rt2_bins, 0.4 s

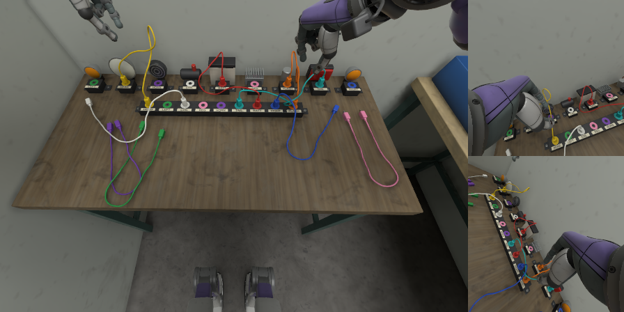R 510 -155 225, 12 -15 -98, 86 51 3, 14, tips 15 26 124, 15 67 125, 6 43 74, -10 41 66. L 571 245 258, 3 -31 -95, -100 -3 -3, 14, tips 14 -27 124, 15 -68 126, 7 -43 74, -10 -40 66. Base. Head 0 62. Camera 155 0 482, 47 0 -88, 0 -100 0

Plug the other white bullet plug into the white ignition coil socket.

0 111 107 140 159 155 170 218 128 128 128 128 128 128 128 128 128 128 128 128 140 146 122 123 128 186 219 128 128 128 128 128 128 128 128 128 128 128 128 128 128 128 128 128
